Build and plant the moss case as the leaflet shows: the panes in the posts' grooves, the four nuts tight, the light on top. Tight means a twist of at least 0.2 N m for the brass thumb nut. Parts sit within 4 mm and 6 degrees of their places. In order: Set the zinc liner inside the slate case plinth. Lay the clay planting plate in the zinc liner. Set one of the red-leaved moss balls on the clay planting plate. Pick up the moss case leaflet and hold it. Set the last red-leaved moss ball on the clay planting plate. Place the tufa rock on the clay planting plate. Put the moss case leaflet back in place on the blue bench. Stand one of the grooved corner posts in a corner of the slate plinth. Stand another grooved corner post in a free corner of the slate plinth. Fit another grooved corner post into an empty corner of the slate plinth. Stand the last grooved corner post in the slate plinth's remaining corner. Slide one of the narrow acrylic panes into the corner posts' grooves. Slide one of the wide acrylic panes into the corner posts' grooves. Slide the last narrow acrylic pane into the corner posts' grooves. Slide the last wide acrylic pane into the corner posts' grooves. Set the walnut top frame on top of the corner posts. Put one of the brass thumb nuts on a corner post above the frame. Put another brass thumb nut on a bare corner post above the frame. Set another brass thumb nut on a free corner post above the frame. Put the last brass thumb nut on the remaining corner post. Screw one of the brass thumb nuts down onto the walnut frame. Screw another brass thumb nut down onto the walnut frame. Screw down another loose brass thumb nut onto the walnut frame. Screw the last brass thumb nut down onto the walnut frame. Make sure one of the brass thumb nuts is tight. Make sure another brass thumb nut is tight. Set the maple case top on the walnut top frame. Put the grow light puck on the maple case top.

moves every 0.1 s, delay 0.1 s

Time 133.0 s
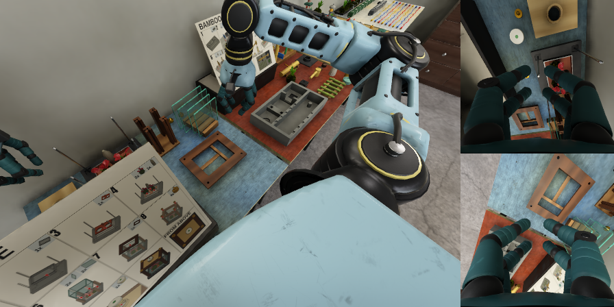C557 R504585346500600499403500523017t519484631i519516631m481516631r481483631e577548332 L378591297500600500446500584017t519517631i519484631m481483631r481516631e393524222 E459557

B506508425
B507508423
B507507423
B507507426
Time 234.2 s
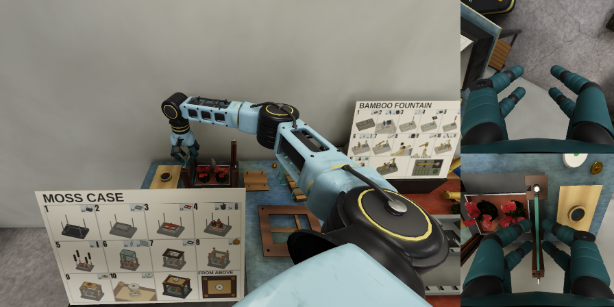C544 R457620368497600500400497500013t518486631i519515631m481515631r481486631e528561336 L362602244500600500416500446035t519526631i519474631m481474631r481526631e387545171 E461544

R501497500
hold
hold
R507490500500502500500i500499499m500499499
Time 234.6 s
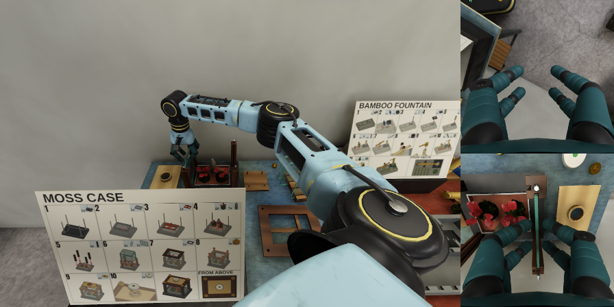C544 R456619368497600500400497500014t518486631i519515631m481515631r481485631e528560336 L362602244500600500416500446035t519526631i519474631m481474631r481526631e387545171 E461544

R516481500500505500500t500504499i500492497m500492497r500506498
R534478501500512500500t500501500i500498500m500498500r500502500
R553482503499519500500t500505498i500491497m500491497r500509497e551491505
R568487504499524500500t500499501i500502501m500502501r500498501
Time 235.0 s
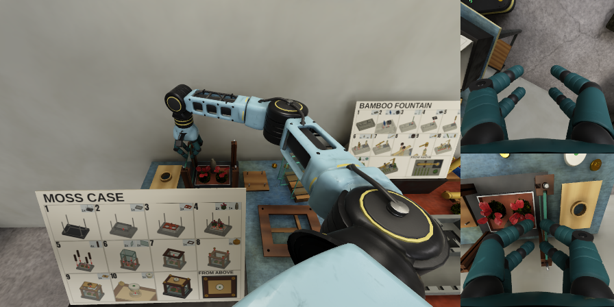C544 R463614369497600501400497508008t518488630i519511630m481511630r481488630e533559337 L362602244500600500416500446035t519526631i519474631m481474631r481526631e387545171 E461544

R577489505499527500500r500498501
R580490505499529499500
R580490504499530499500
R580490504499530499500
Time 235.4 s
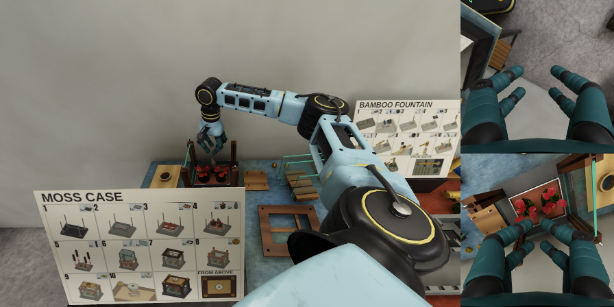C544 R486609370497600501407496537009t518487631i519512631m481512631r481488630e554556337 L361601244500600500416500446035t519526631i519474631m481474631r481526631e387545171 E461544

R580490504499529499500
R581490504499529499500
R581490504498529499500
R581490504498530499500
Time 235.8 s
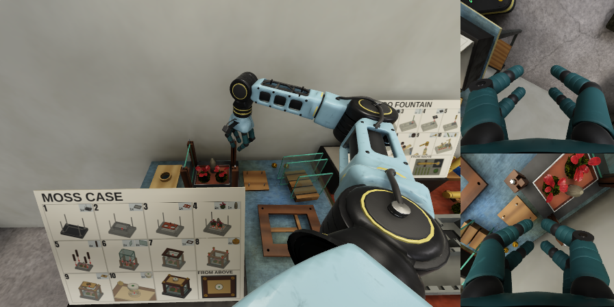C544 R511606372497600502424497565010t518487631i519513631m481512631r481487631e574555330 L361601244500600500416500446035t519526631i519474631m481474631r481526631e387545171 E461544

R580489505499530499500
R580489505499530498500
R580489504499529498500
R580490504499529499500
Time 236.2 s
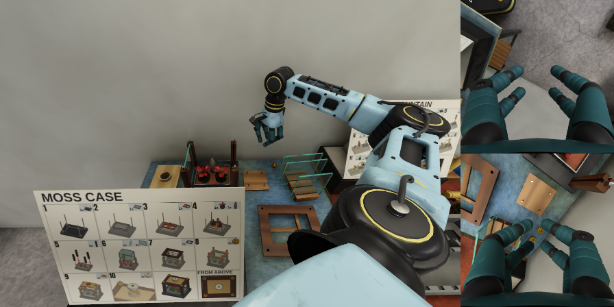C544 R537603374499600501449498586010t518487631i519513631m481513631r481487631e589554319 L361601244500600500416500446035t519526631i519474631m481474631r481526631e386545171 E461544

R578492504499529499500
R571504503499526499500e520501476
R560516502499522499500
R540526501500515499500
